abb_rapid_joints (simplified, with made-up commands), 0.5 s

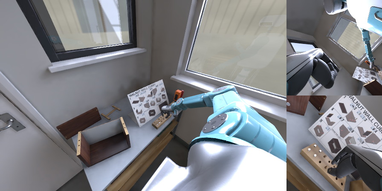R joints 25 78 -67 68 148 -14 -66, 370 -588 849, 0 0 -100, 100 6 0, 6, tips 15 31 124, 15 62 126, 6 44 75. L joints 5 27 14 123 116 -71 -60, 355 161 1193, 27 -81 -51, -3 52 -85, 0, tips 21 -44 80, 17 -48 124, 6 -44 74. Torso joints 420. Base. Head -44 37. Camera 97 -61 1492, 58 -56 -59, -70 -72 0
T_ROB_R: MoveAbsJ [25.3,77.6,-67.4,67.8,148.0,-14.3,-66.3], v10, fine, tool0;
T_ROB_R: g_MoveTo 6.4;
T_ROB_R: Set_thumb [14.8,31.5,124.4];
T_ROB_R: Set_index [15.3,61.6,125.6];
T_ROB_R: Set_middle [6.1,44.0,74.5];
T_ROB_L: MoveAbsJ [5.2,27.1,13.6,123.0,116.2,-71.4,-59.7], v10, fine, tool0;
T_ROB_L: g_MoveTo 0.0;
T_ROB_L: Set_thumb [20.8,-44.0,80.2];
T_ROB_L: Set_index [17.2,-47.7,124.5];
T_ROB_L: Set_middle [6.3,-43.6,74.4];
Set_torso [420.4];
Set_base [0.0,0.0,0.0];
Set_head [-44.3,36.5];

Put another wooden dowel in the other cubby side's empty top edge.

T_ROB_R: MoveAbsJ [20.4,73.7,-61.4,64.5,145.2,-14.3,-66.2], v50, fine, tool0;
T_ROB_R: g_MoveTo 6.5;
T_ROB_R: Set_thumb [15.5,31.0,123.7];
T_ROB_R: Set_index [15.2,62.3,125.7];
T_ROB_R: Set_middle [6.3,43.8,73.8];
T_ROB_L: MoveAbsJ [5.4,27.2,13.7,123.2,116.2,-71.3,-59.4], v10, fine, tool0;
T_ROB_L: Set_thumb [20.7,-44.1,80.3];
T_ROB_L: Set_index [17.1,-47.6,124.4];
T_ROB_L: Set_middle [6.2,-43.8,74.4];
Set_torso [418.8];
Set_base [0.0,0.1,0.0];
Set_head [-44.1,36.6];
